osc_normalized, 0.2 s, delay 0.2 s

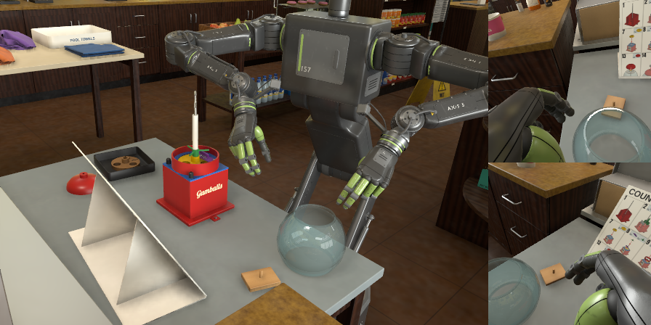R 444 40 226, -11 48 -87, 98 21 -1, 69, tips 15 5 125, 24 89 125, 6 89 125, -10 40 66, -22 39 59. L 414 274 209, 13 -38 -92, -97 -22 -5, 70, tips 15 -4 125, 24 -89 126, 6 -89 125, -10 -40 66, -21 -39 59. Base. Camera 1319 616 722, -73 -53 -43, -60 80 5

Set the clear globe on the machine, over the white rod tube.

[0.061, 0.089, -0.258, 0.005, -0.002, 0.029, -0.44, 0.000, 0.000, 0.000, 0.000, 0.000, 0.000, 0.000, 0.000, 0.000, 0.000, 0.000, 0.000, 0.000, 0.000, 0.000, 0.002, 0.079, -0.304, -0.063, 0.015, 0.083, -0.46, 0.000, 0.000, 0.000, 0.000, 0.000, 0.000, 0.000, 0.000, 0.000, 0.000, 0.000, 0.000, 0.000, 0.000, 0.000, 0.000, 0.000, 0.000]
